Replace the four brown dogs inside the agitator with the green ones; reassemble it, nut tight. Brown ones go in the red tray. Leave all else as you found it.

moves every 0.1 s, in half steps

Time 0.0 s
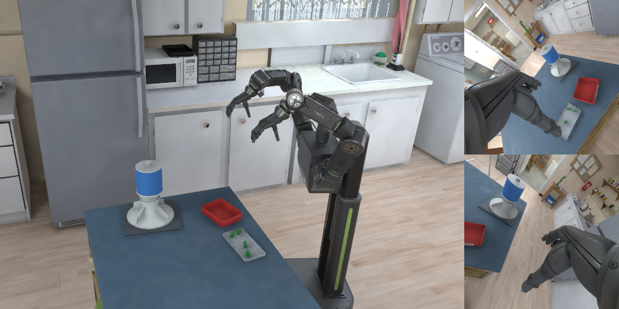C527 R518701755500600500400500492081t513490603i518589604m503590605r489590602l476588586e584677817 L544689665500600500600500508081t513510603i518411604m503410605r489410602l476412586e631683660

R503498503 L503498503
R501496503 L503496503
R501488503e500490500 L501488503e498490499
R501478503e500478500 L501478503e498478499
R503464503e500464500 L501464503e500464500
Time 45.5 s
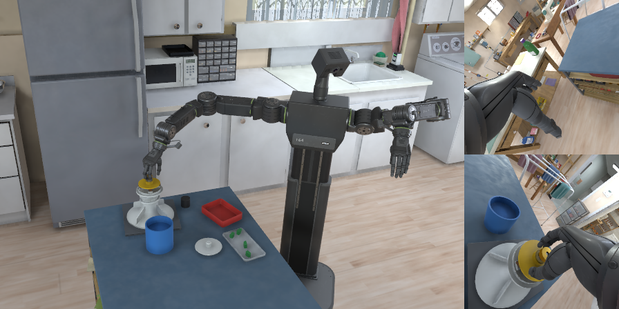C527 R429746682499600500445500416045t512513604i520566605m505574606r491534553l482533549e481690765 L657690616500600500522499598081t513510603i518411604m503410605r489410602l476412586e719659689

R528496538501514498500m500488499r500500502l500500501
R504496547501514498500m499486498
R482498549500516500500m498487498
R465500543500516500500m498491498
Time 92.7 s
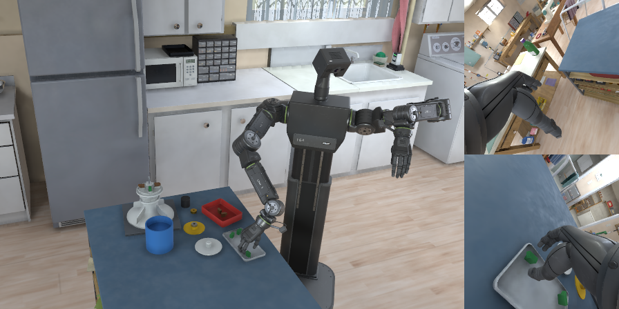C527 R532789618488598516420500440044t512511605i520567605m505568605r492534555l482533550e526702680 L657690616500600500522500598081t513510603i518411604m503410605r489410602l476412586e719659689

Re505496497
hold
R499498504500500500500
hold
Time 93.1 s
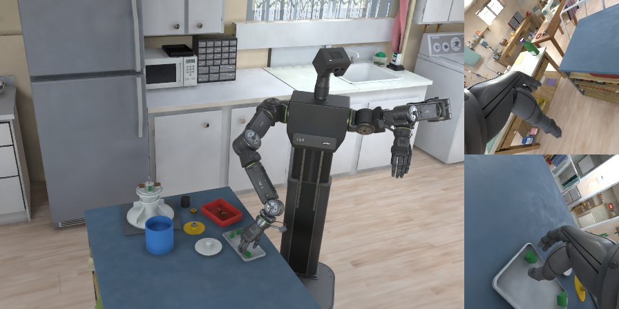C527 R532789618487598516421500439044t512511605i520567605m505568605r492534555l482533550e526701680 L657690616500600500522500598081t513510603i518411604m503410605r489410602l476412586e719659689

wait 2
R499500502
R499504502t500506500i500494500m500494500
R499514504t500511500i500489500m500488500
R499520504t500512500i500488500m500488500
R497522503t500511500i500488500m500487500
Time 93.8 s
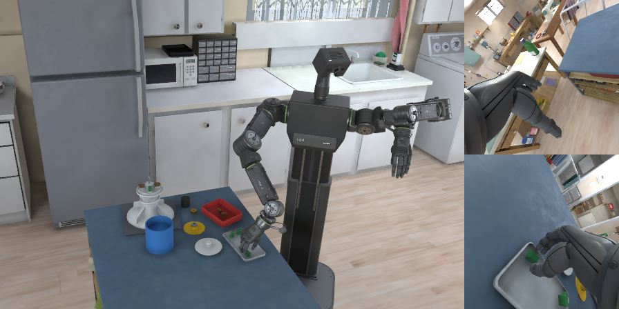C527 R532791618487598516421500439030t512518605i520560605m505560606r492534555l482533550e527703680 L657690616500600500522500598081t513510603i518411604m503410605r489410602l476412586e719659689

R497516503t500511500i500492500m500494500
R499510504t500504500i500494500m500494500
Rt500505500i500496500m500496500
Rt500504498i499497499m500497498
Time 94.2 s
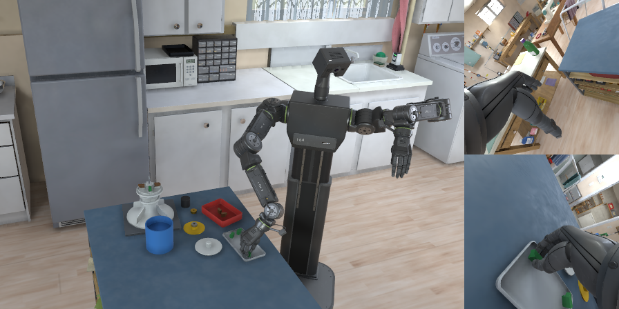C527 R532793618487598516421500439010t512527605i520550606m505550606r492534555l482533550e527704680 L657690616500600500522500598081t513510603i518411604m503410605r489410602l476412586e719659689

R501490503t501512496i499495498m500495497r500500498l500500498
R508472502t502517493i498493497m499493496
R520442504496500499500t502517494i499492497r500500497l501500498
R537406508495500496500m499492497l501500498e481432500
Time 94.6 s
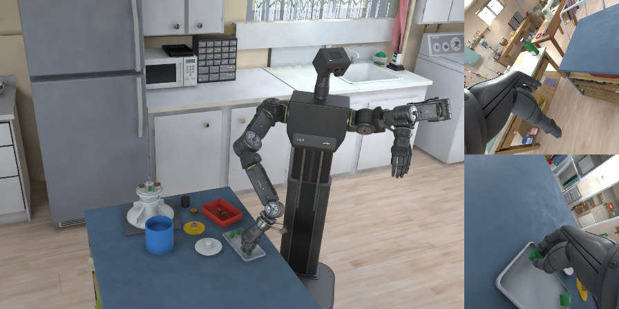C527 R533790618487598516421500439007t513530604i520549605m505549605r492534553l482533548e526702680 L657690616500600500522500598081t513510603i518411604m503410605r489410602l476412586e719659689

R553374511494500494500i499491497r500500498e479412502
R565352512492500493500r500500498l500500498e489392501
R574340513492500493500e504378501
R575336514492500493500t502516494m500492496r500500498l500500498e522362503
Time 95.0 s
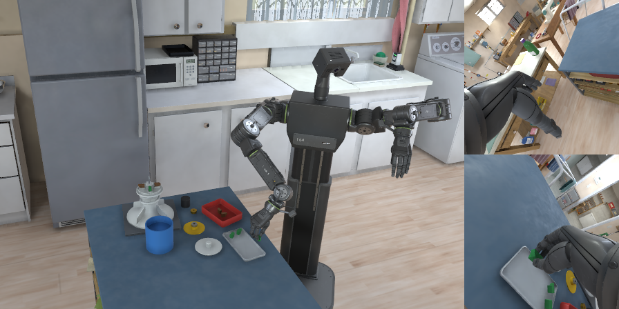C527 R542771619490599511421499439007t513529604i520549605m505549605r492534551l482533546e524687680 L657690616500600500522500598081t513510603i518411604m503410605r489410602l476412586e719659689

R575334516492502493500e539352508
R575334516492502491500r500500498l500501498e539362517
R575334516492502491500e543370524
R575334516492500491500e543382530
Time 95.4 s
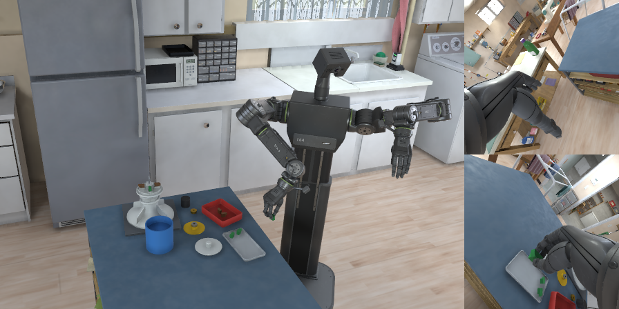C527 R554746621494600507421500439007t513529604i520549605m505549605r492534549l482534544e529666682 L658690616500600500522500598081t513510603i518411604m503410605r489410602l476412586e719659689

R575336516490500493500r499501499l500501499e542392534
R573340515492500493500e549396539
R565360512492500493500e551410537
R551388510e550424535
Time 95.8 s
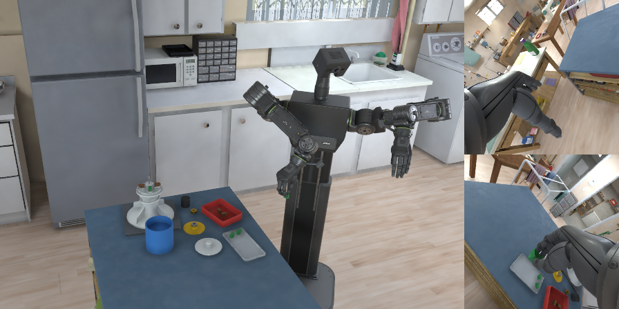C527 R565722622498600502421499439007t513529604i520549605m505549605r491535548l482535543e535649687 L657690616500600500522500598081t513510603i518411604m503410605r489410602l476412586e719659689

R535424509r500501499e540448527
R519456506499500497500e526470517
hold
hold
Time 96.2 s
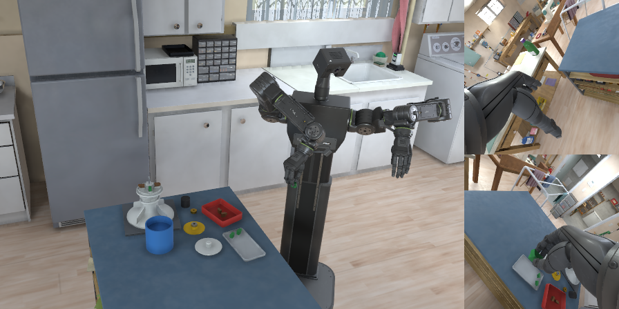C527 R570713623500600500421500439007t513529604i520549605m505549605r491536547l482535543e540643691 L658690616500600500522500598081t513510603i518411604m503410605r489410602l476412586e719659689

hold
hold
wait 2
R497498503
hold
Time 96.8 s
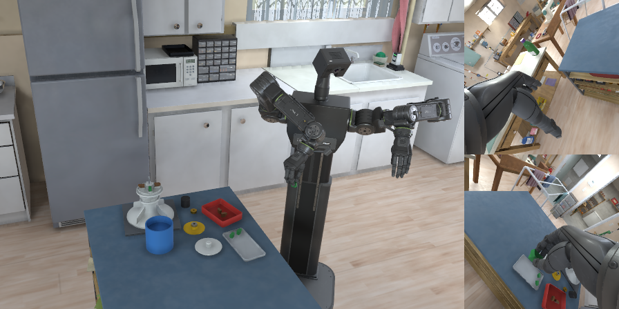C527 R570712623500600500421500439007t513529604i520549605m505549605r491536547l482535543e540642691 L658690616500600500522500598081t513510603i518411604m503410605r489410602l476412586e719659689

R494498504
hold
hold
R499500504
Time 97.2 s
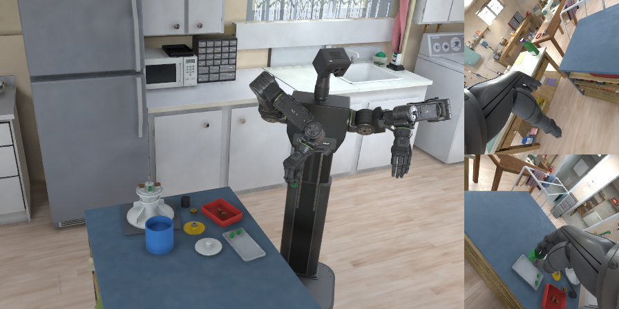C527 R569712623500600500421500439007t513529604i520549605m505549605r491536547l482535543e540642691 L657690616500600500522500598081t513510603i518411604m503410605r489410602l476412586e719659689

hold
hold
B498499500
B494497500
B487493501
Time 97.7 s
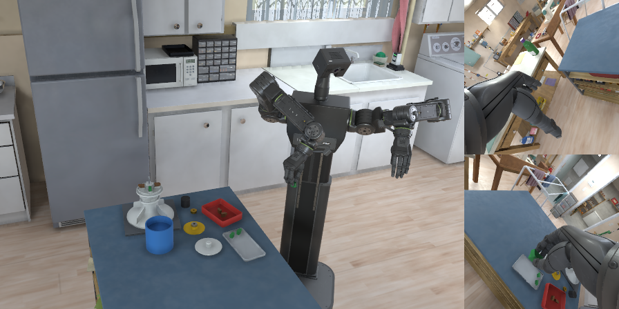C527 R569713623500600501421500439007t513529604i520549605m505549605r491536547l482535543e540642692 L657691616500600501522499598081t513510603i518411604m503410605r489410602l476412586e718659690

B480489501
R496496511498500499500 B473485501
B466482501
B460478502
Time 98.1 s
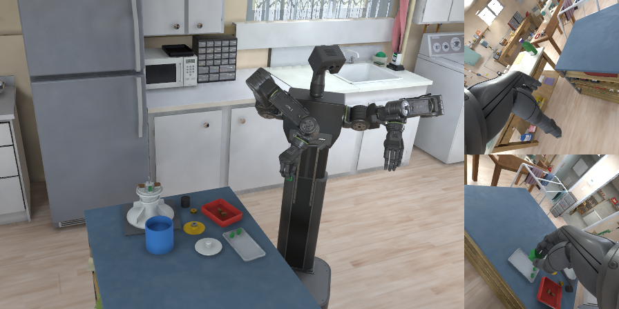C527 R566713637500600500421500439007t513529604i520549605m505549605r491536547l482535543e537642704 L654690631500600500521500598081t513510603i518411604m503410605r489410602l476412586e716659701

B455475502
B450472502
B445470502
R497498503 B441468503
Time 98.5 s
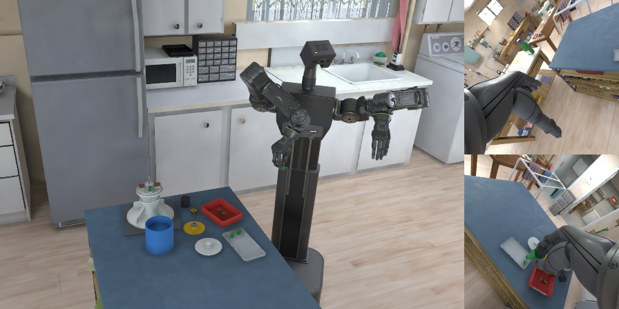C527 R560713660500600500421500438007t513529604i520549605m505549605r491536547l482535543e531642725 L648690654500600501521499598081t513510603i518411604m503410605r489410602l476412586e709659724

B438467503
B436465503
B435464503
B434463503
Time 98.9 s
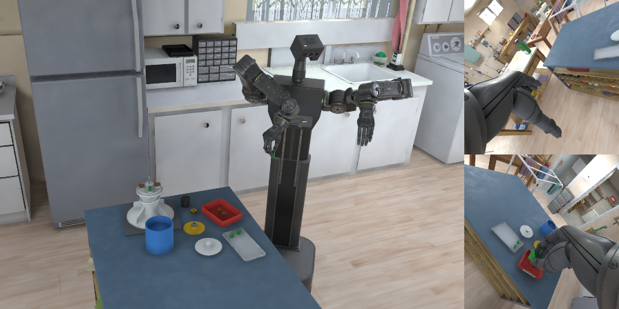C527 R553712689500600500422500438007t513529604i520549605m505549605r491536547l482535543e523642753 L641690684500600500520500598081t513510603i518411604m503410605r489410602l476412586e701659753

B433464503
B434464503
B436465503
B438466503
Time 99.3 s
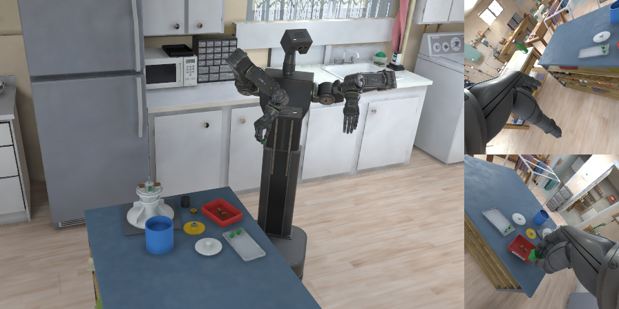C527 R545712718500600500422500437007t513529604i520549605m505549605r491536547l482535543e514642782 L633690713500600500519500598081t513510603i518411604m503410605r489410602l476412586e693659784

B441468502
B445470502
B449472502
B454474502
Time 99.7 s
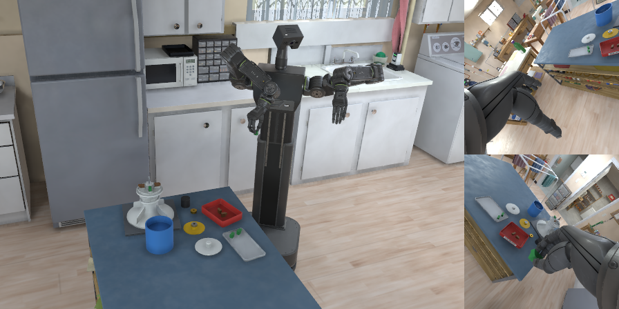C527 R538712741500600500423500437007t513529604i520549605m505549605r491536547l482535543e507643806 L626690738500600500519500598081t513510603i518411604m503410605r489410602l476412586e685659809

B459478502
Rt501516494i498491496 B466481502
B472485501
B479488501
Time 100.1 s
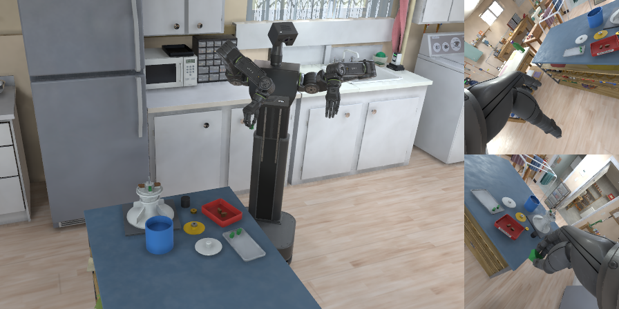C527 R533712756500600500423500436007t512529604i520549605m505549605r491536547l482535543e502643822 L621690753500600500518500598081t513510603i518411604m503410605r489410602l476412586e680659826

B485493501
B493496501
hold
hold
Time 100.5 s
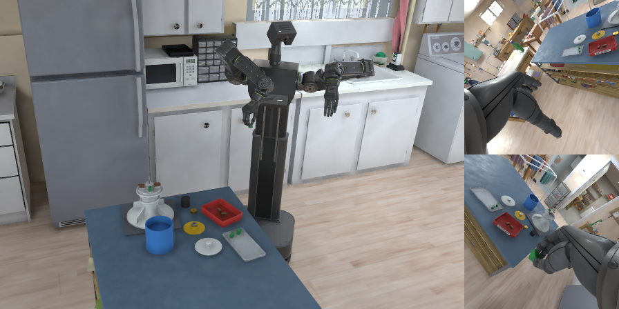C527 R533713759500600500423500436007t512529604i520549605m505549605r491536547l482535543e501643826 L621690755500600500518500598081t513510603i518411604m503410605r489410602l476412586e679659830

hold
hold
hold
hold
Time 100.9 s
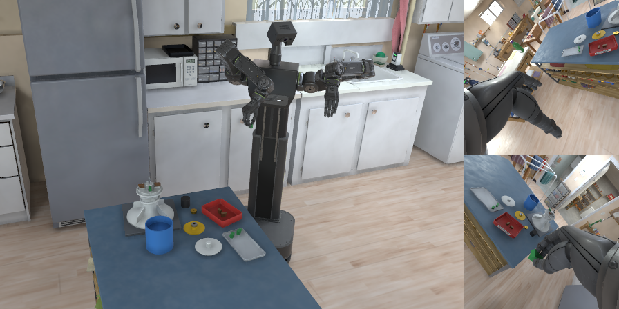C527 R533712759500600500423500436007t512529604i520549605m505549605r491536547l482535543e501642826 L621690755500600500518500598081t513510603i518411604m503410605r489410602l476412586e679659830

hold
hold
hold
B501498500
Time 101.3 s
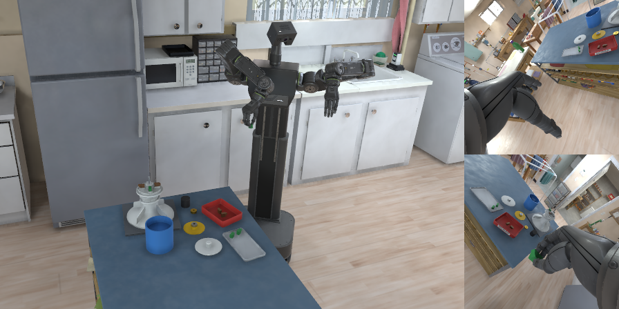C527 R533713758500600500423500436007t512529604i520549605m505549605r491536547l482535543e501642826 L621690755500600500518500598081t513510603i518411604m503410605r489410602l476412586e679659830

B504494500
B508489501
B512483501
B516478502
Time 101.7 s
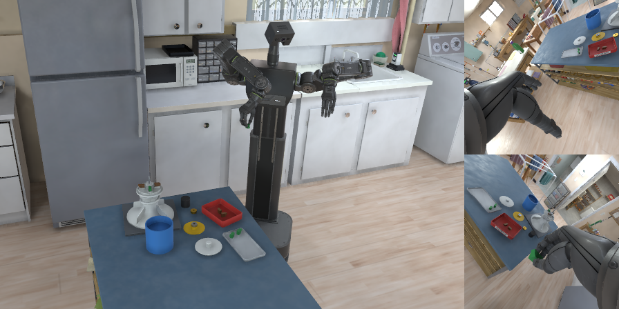C527 R528712756500600500423500436007t512529604i520549605m505549605r491536547l482535543e496643824 L616690753500600500518500598081t513510603i518411604m503410605r489410602l476412586e675659828

B520472502
B523467502
B526462502
B529459503
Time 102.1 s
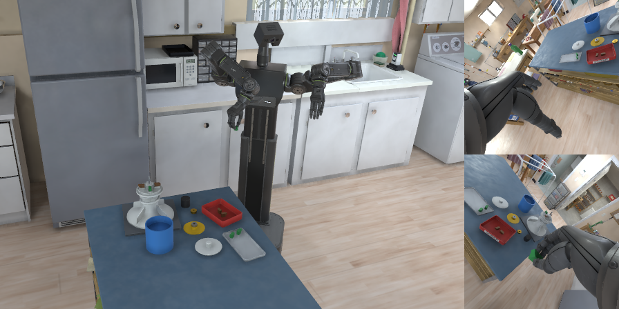C527 R513712749500600500424500436007t512529604i520549605m505549605r491536547l482535543e482643817 L601690746500600500517500599081t513510603i518411604m503410605r489410602l476412586e661659822

B533455503
B535451503
B537447503
B539444504
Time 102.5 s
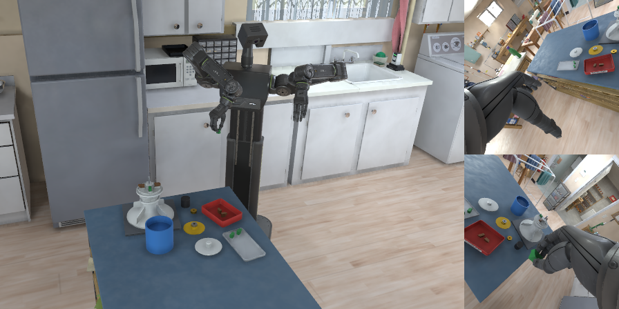C527 R491713737500600500424500435007t512529604i520549605m505549605r491536547l482535543e461643806 L580690735500600500516500599081t513510603i518411604m503410605r489410602l476412586e639659813

B541441504
B543439504
B544438504
B545438504
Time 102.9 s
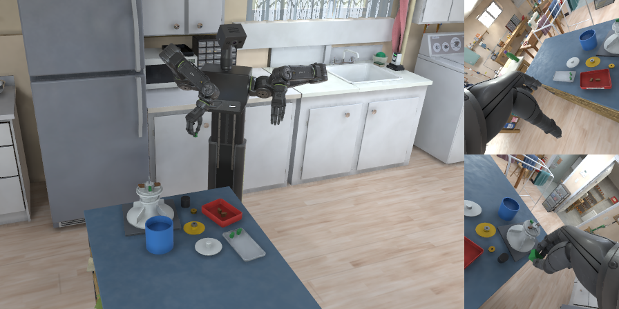C527 R465712724500600500425500434007t512529604i520549605m505549605r491536547l482535543e435642792 L554690723500600500515500599081t513510603i518411604m503410605r489410602l476412586e613659801

B545437504
B545437504
B544437504
B543438504
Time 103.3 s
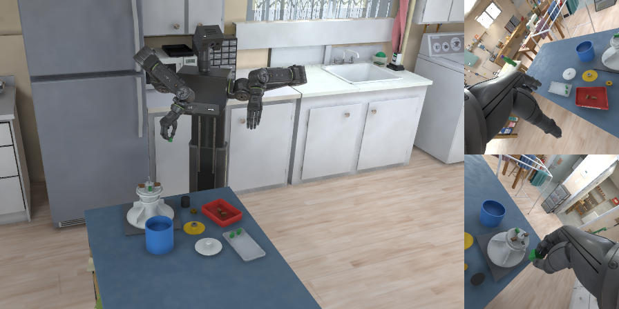C527 R439713709500600500426500433007t512529604i520549605m505549605r491536547l482535543e407642777 L527690709500600500514500599081t513510603i518411604m503410605r489410602l476412586e585659788

B542439504
B542441504
B540444503
B538447503
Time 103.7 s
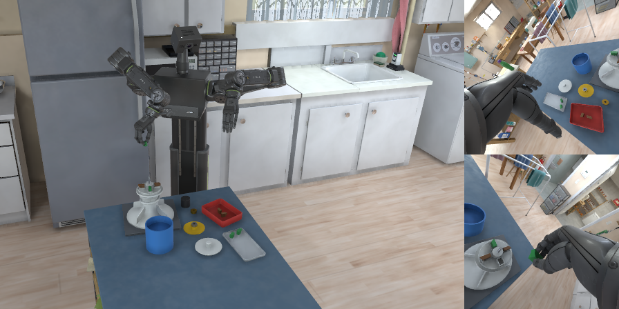C527 R414713695500600500426500432007t512529604i520549605m505549605r491536547l482535543e382642762 L502690696500600500513500599081t513510603i518411604m503410605r489410602l476412586e560659776

B535450503
B533454503
B530458503
B527462502
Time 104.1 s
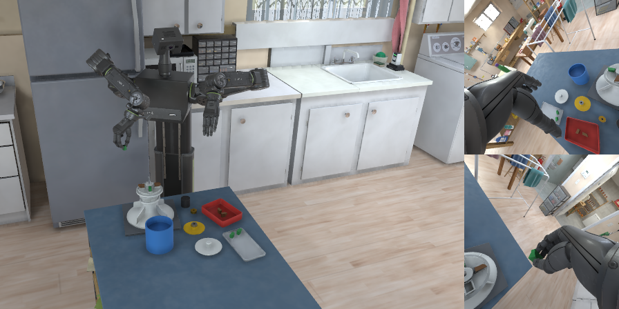C527 R395713684500600500427500432007t512529604i520549605m505549605r491536547l482535543e361642751 L483690686500600500512500599081t513510603i518411604m503410605r489410602l476412586e539659766

B523466502
B520472502
B516477502
L503498505 B512482501
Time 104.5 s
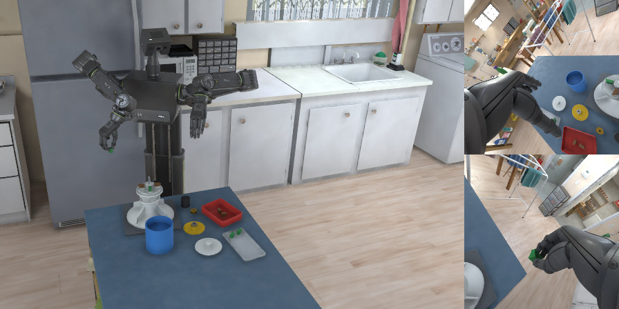C527 R383713678500600500427500431007t512529604i520549605m505549605r491536547l482535543e349642743 L471690680500600500511499599081t513510603i518411604m503410605r489410602l476412586e526659759

Rt503516495 B508488501
B505494501
hold
hold
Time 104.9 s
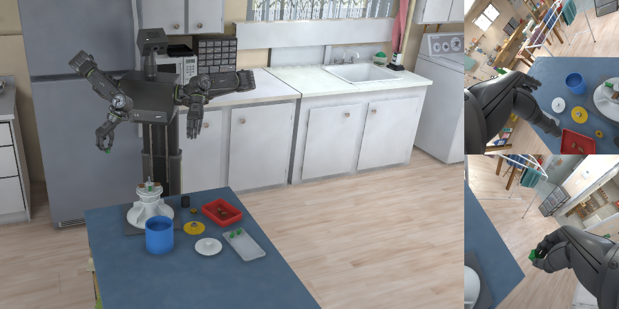C527 R381712676500600500427500431007t513529605i520549605m505549605r491536547l482535543e345642741 L470690679500600500511500599081t513510603i518411604m503410605r489410602l476412586e523659758

hold
hold
hold
hold
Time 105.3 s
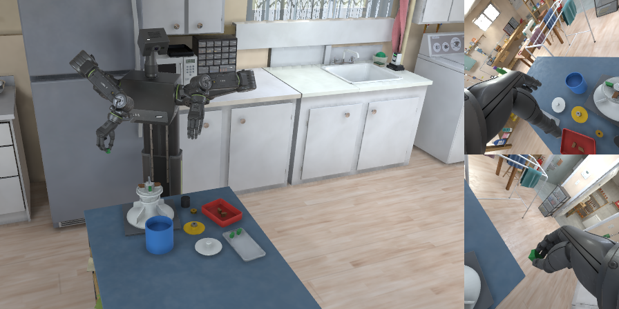C527 R382713676500600500427500431007t513529605i520549605m505549605r491536547l482535543e345642741 L470690679500600500511500599081t513510603i518411604m503410605r489410602l476412586e523659758

hold
R499498504
hold
Rt502517493m500493497
